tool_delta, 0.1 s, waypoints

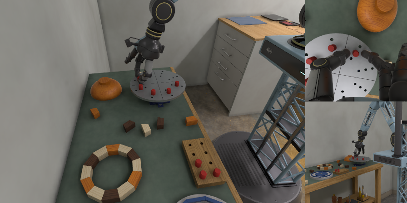R -61 391 663, -33 94 -4, -35 -8 93, 27, tips 0 -27 176, 30 115 165, 0 23 179, -30 111 167. Base. Camera 490, -1 63 78, 100 1 0

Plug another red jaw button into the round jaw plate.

R500500501499500501503t500497500i500505496m500500499r500512491 B500500500
